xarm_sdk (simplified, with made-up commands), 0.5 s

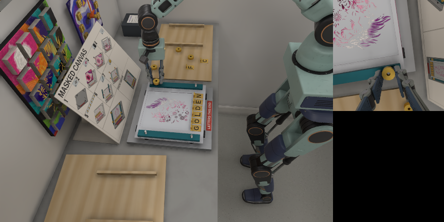R 614 5 81, -1 1 -100, 100 9 -1, 29. Base. Camera 429 731 799, 13 -61 -78, -99 -13 -6
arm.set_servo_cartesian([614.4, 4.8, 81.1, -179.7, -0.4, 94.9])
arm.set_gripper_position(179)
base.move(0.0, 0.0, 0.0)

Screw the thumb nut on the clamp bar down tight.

arm.set_servo_cartesian([613.5, 4.2, 81.1, -179.5, 0.2, 35.0])
arm.set_gripper_position(125)
base.move(0.0, 0.1, 0.0)
